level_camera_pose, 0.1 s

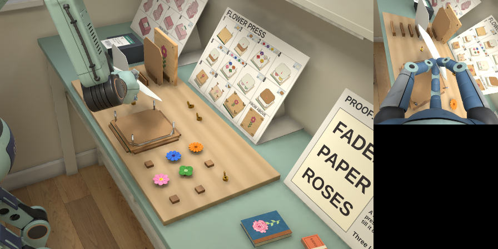R -140 643 1063, 13 43 89, 99 -2 -14, 0, tips 0 -7 146, 7 5 147, -6 3 146. Base. Camera 1632, 2 59 81, 100 -3 0
R465661516513543589599498486000t500500500i500500500m500500500 B500500500

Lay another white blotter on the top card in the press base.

R463669511531528591595481473000t500508496i489493493m510495494
